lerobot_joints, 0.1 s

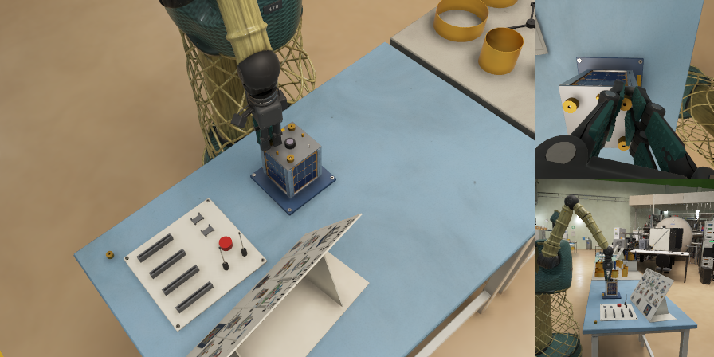R joints 159 -1 -2 125 4 -35 90, 590 -234 1047, -1 2 -100, -100 10 1, 13. Torso joints 635. Base. Camera 1339 -562 2056, -53 22 -82, 49 87 -8
{"j1.pos": 158.8, "j2.pos": -0.8, "j3.pos": -2.5, "j4.pos": 124.7, "j5.pos": 4.4, "j6.pos": -34.6, "j7.pos": 90.0, "grip.pos": 12, "t1.pos": 635.5, "forward.pos": 0.0, "left.pos": 0.0, "turn_left.pos": 0.0}

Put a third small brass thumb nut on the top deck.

{"j1.pos": 158.1, "j2.pos": -6.9, "j3.pos": -6.0, "j4.pos": 124.6, "j5.pos": 15.5, "j6.pos": -35.6, "j7.pos": 106.3, "grip.pos": 0, "t1.pos": 634.5, "forward.pos": -0.1, "left.pos": 0.1, "turn_left.pos": 0.0}
